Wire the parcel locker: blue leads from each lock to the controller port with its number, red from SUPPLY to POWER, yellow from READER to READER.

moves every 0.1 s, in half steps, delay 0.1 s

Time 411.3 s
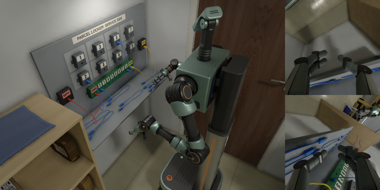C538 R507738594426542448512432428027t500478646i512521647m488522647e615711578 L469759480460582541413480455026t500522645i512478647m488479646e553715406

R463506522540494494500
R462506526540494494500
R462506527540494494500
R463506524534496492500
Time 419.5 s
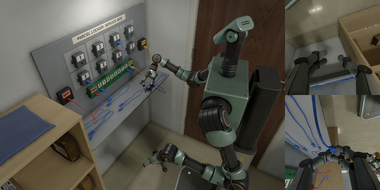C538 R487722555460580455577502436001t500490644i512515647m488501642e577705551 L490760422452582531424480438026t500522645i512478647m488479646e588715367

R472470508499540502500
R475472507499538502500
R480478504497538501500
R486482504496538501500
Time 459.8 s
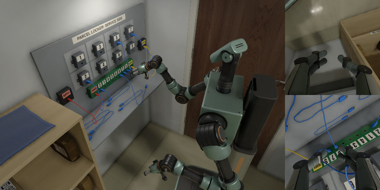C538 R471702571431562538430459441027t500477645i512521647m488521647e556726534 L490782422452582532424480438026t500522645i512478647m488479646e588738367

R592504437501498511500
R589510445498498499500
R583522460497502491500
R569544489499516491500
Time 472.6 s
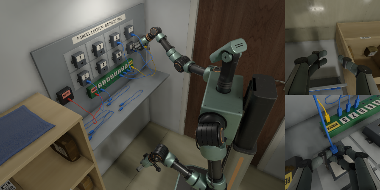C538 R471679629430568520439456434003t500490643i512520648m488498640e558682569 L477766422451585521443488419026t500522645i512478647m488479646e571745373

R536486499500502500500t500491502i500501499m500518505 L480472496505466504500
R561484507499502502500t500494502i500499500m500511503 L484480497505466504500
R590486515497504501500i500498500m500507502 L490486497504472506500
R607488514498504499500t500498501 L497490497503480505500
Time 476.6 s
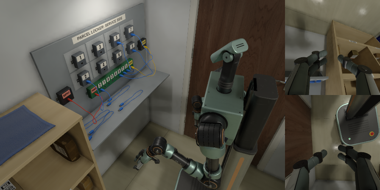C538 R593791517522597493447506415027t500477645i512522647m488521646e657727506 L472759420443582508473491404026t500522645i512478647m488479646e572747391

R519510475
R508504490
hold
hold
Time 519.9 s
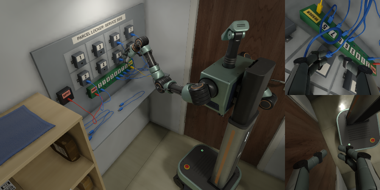C538 R647794554520597484419507442027t500477645i512522647m488521646e693725510 L451676587438570535493540409028t500524645i512477646m488479647e521695526

L497498398
L489518391
L485536392
L486552401500498500500
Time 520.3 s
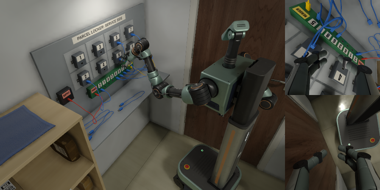C538 R647794553520597484419507442027t500477645i512522647m488521646e693725510 L450676568438570535494541409027t500523645i512478646m488479647e515703517

L492564409500494500500
L500570422499486502500
L508576435497476503500
L515586446493468502500
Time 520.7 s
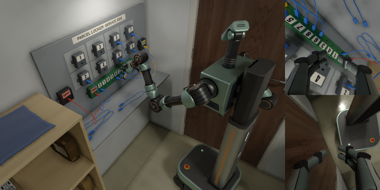C538 R647794553520597484419508442027t500477645i512522647m488521646e693725510 L448689549436570533498541409027t500523645i512478646m488479647e511717500

L518592457492464499500
L515600467492462499500
L508602475493462502500
L497602484491462501500
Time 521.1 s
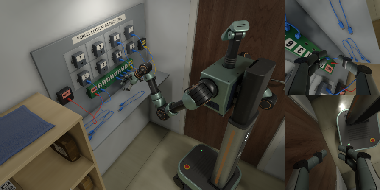C538 R647794553520597484419508442027t500477645i512522647m488521646e693725510 L451708540430570513520537409027t500523645i512478646m488479647e524730496

L489596490490464499500
L483588494490464497500
L481578494490466499500
L482564496491474501500
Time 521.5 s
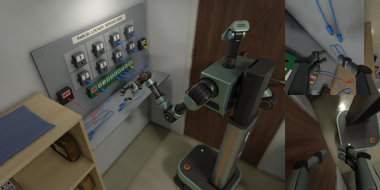C538 R647794554520597484419508442027t500477645i512522647m488521646e693725510 L449728537430571490543531415027t500523645i512478646m488479647e534735497

L485552495493482502500
L489538494497490501500
L491528495
L495520496500498500500
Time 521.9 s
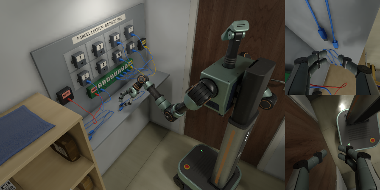C538 R647794554520597484419507442027t500477645i512522647m488521646e693725510 L445740536432569477555527421027t500523645i512478646m488479647e534734498

L497512497
hold
hold
L501498498
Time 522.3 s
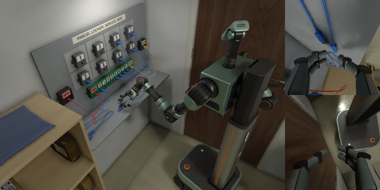C538 R647794553520597484419508442027t500477645i512522647m488521646e693725510 L444743535432569476556527422027t500523645i512478646m488479647e534735497

hold
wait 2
L494508498500484500500
L489516496500468500500
L484520497500460500500
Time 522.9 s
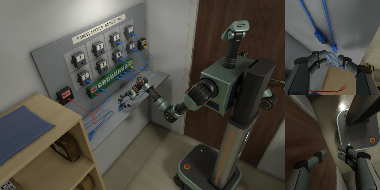C538 R647794553520597484419508442027t500477645i512522647m488521646e693725510 L444744535433570474559527424027t500523645i512478646m488479647e533734497

L486520498500462500500
L490522497500476500500t500495499i500504499m500504499
L499522497t500497500i500503500m500504500
L501516496t500499500i500501500m500501500
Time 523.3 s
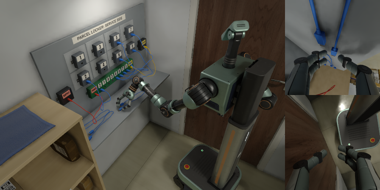C538 R647794554520597484419508442027t500477645i512522647m488521646e693725510 L441749534442569458575527440026t500522645i512479646m488479647e528728503

L503510499t500489496i500509497m500509497
Lt500477489i500519493m500519492
Lt500471485i500524490m500524490
L500506500t500481490i500519492m500516493
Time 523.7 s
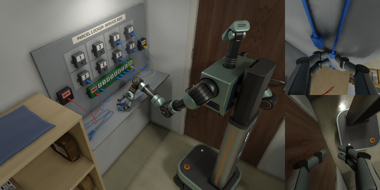C538 R647794553520597484419507442027t500477645i512522647m488521646e693725510 L441751534442569458576527440008t500511642i512485645m488488644e528728503

Lt500481489i500524490m500510496
Lt500478487i500527488m500508496
L501500498t500477486i500529487m500509496
L501490498t500476486m500509496
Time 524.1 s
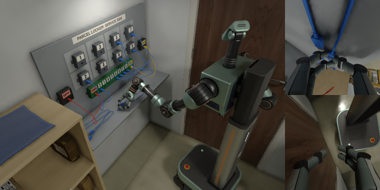C538 R647794553520597484419507442027t500477645i512522647m488521646e693725510 L441751534441569458575528440000t500508641i512484645m488501639e528728503

L503476499i500530486
L506462496t500479488m500508496
L508466496t500484492i500527488m500504498
L506480496t500490496i500523491m500500501
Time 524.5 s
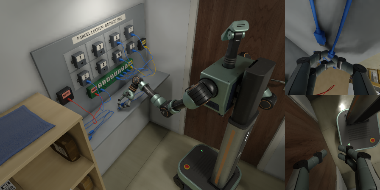C538 R647794554520597484419508442027t500477645i512522647m488521646e693725510 L441747534442570458575527440000t500507641i512483646m488502640e528728503

L503494499t500494498i500518493m500496502
hold
Lm500498501
Lt500490495i500518493m500500501
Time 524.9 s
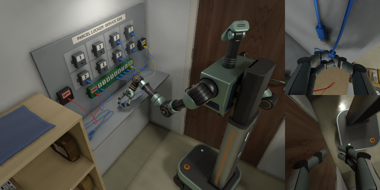C538 R647794553520597484419508442027t500477645i512522647m488521646e693725510 L442745534442570458575527440001t500509643i512484646m488499641e528728503

L501496498
L502488501500508500500
L503476503500518500500
L506464506501528503500
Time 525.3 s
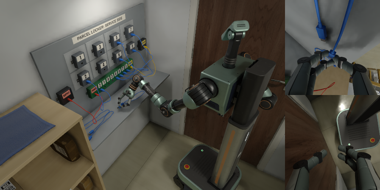C538 R647794553520597484419508442027t500477645i512522647m488521646e693725510 L442744534441570459574527439001t500509643i512484646m488499642e528728503

L508454509501536504500
L511450510499538508500
L513446513501536511500
L510446509506534508500
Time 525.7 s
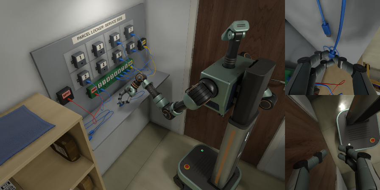C538 R647794553520597484419508442027t500477645i512522647m488521646e693725510 L443736536431568474557529423001t500509643i512484646m488499642e532732500

L504448508511532504500
L494454504517532499500
L491462503520530492500
L487468502516532489500
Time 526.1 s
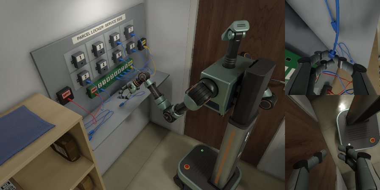C538 R647794553520597484419507442027t500477645i512522647m488521646e693725510 L444726539425566496537537415001t500509643i512484646m488499642e531734495

L487470502514534488500t500488495i500520492m500503499
L487474502514534490500t500489495m500502499
L489476503513536492500t500488495m500502499
L488480505511536493500t500484492i500522490m500504497
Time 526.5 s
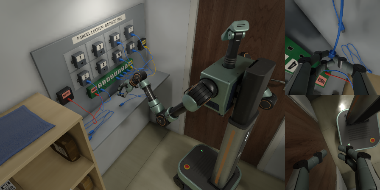C538 R647794553520597484419508442027t500477645i512522647m488521646e693725510 L441720540433571520520543412000t500510643i512485646m488500642e518732484

L488484505510538495500t500481490i500525488m500507496
L488484505509538497500m500506497
L491486503503536499500
L493488502491532501500t500482491
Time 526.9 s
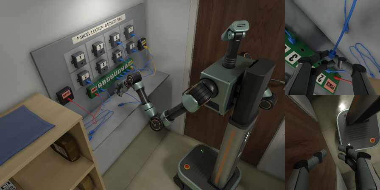C538 R647794553520597484419508442027t500477645i512522647m488521646e693725510 L438717542443571541498549413000t500509643i512485646m488502641e508726470

L492488504480528502500t500488494i500520491m500499500
L485490506478528503500t500490496i500519493m500498501
L474488508480530502500
L460488508487530502500i500519492
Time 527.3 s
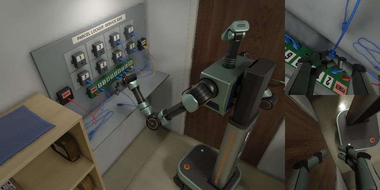C538 R647794553520597484419508442027t500477645i512522647m488521646e693725510 L436715543452575545479540411000t500509644i512485646m488500641e503722470

L449488509493528502500t500488495i500520492m500501500
L455492509499520502500
L466494508502512501500
L479494506
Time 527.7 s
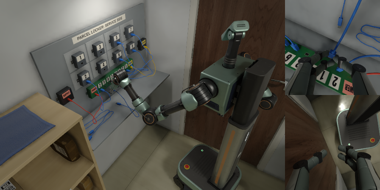C538 R647794553520597484419508442027t500477645i512522647m488521646e693725510 L427713545460578548462534414000t500510644i512485647m488500642e498714474

L488494505500502500500
L495498503
L499498502
hold
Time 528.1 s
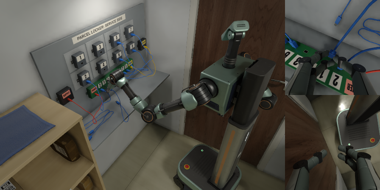C538 R647794553520597484419508442027t500477645i512522647m488521646e693725510 L423713546462578550460534415000t500510645i512485647m488500642e497712476

hold
hold
hold
hold
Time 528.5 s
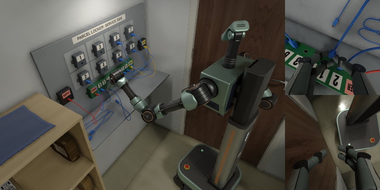C538 R647794553520597484419508442027t500477645i512522647m488521646e693725510 L423713546461578550460534415000t500510645i512485647m488500642e497712476

L496496505506498508500
L489494509510496514500
L484494511513494517500
L484494511512494514500
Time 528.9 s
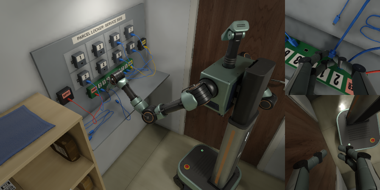C538 R647794553520597484419508442027t500477645i512522647m488521646e693725510 L422713547457574552459535416000t500510645i512485647m488500642e498713475

L488496511508496509500
L491496508503498503500
L494498506
L494498504
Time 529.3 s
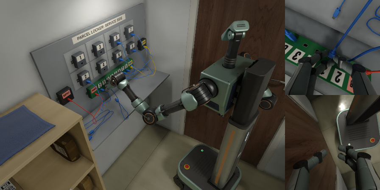C538 R647794553520597484419508442027t500477645i512522647m488521646e693725510 L419712550451568554459538417000t500510645i512485647m488500642e499715475

L492500504t500486494i500521491m500503499
L492500506t500482491i500524489m500505497
L494500504t500479488i500526487m500508496
Lt500476486i500529485m500509494
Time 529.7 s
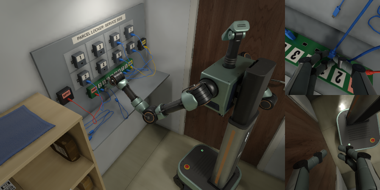C538 R647794553520597484419508442027t500477645i512522647m488521646e693725510 L418712551451568555459538417000t500510644i512485647m488501642e498714476

Lt500474484i500531483m500511494
Lt500471481i500534481m500512492
hold
hold
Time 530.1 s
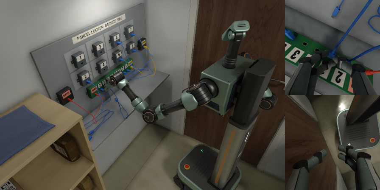C538 R647794553520597484419508442027t500477645i512522647m488521646e693725510 L417712551451568554459538417000t500509644i512485647m488504640e498714476

L494502506t500472482
L489502509
L486504510
L483506513
